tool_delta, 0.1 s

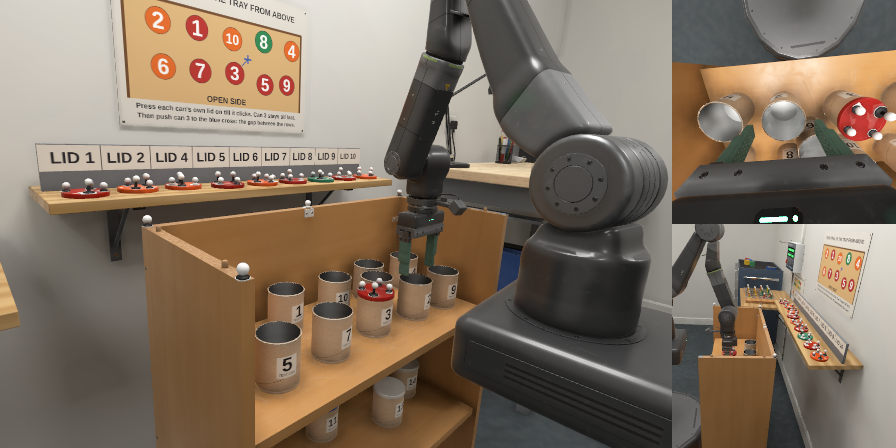R 192 272 822, 0 100 0, -72 0 -69, 86. Base. Camera 390, 1 22 98, 100 -4 0

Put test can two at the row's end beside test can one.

R499500526 B500500500
